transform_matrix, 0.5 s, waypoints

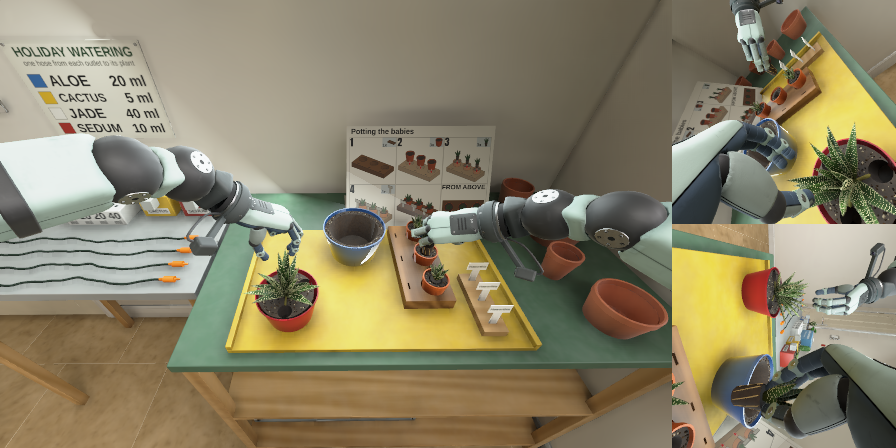R 522 -208 181, 65 10 -76, -4 99 10, 8, tips 12 28 104, 21 47 105, 5 51 104, -8 36 47. L 486 79 196, 5 3 -100, -33 94 1, 34, tips 13 -16 104, 20 -63 105, 5 -63 105, -8 -34 55. Base. Camera 138 -6 550, 76 -4 -64, -6 -100 0
right matrix: -0.763 -0.042 0.645 0.522 0.031 0.994 0.101 -0.208 -0.646 0.097 -0.757 0.181; gripper: 0.008; thumb: 0.012 0.028 0.104; index: 0.021 0.047 0.105; middle: 0.005 0.051 0.104; ring: -0.008 0.036 0.047
left matrix: -0.941 -0.334 0.049 0.486 -0.333 0.943 0.027 0.079 -0.056 0.009 -0.998 0.196; gripper: 0.034; thumb: 0.013 -0.016 0.104; index: 0.020 -0.063 0.105; middle: 0.005 -0.063 0.105; ring: -0.008 -0.034 0.055
base: 0.000 0.000 0.000

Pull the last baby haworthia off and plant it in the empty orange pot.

right matrix: -0.759 -0.017 0.651 0.590 0.050 0.995 0.085 -0.252 -0.649 0.098 -0.755 0.130; gripper: 0.000; thumb: 0.017 0.049 0.095; index: 0.018 0.035 0.101; middle: 0.004 0.044 0.101
left matrix: -0.942 -0.333 0.049 0.486 -0.332 0.943 0.026 0.079 -0.055 0.009 -0.998 0.196; gripper: 0.036; thumb: 0.013 -0.015 0.104; index: 0.020 -0.064 0.105; middle: 0.005 -0.064 0.105
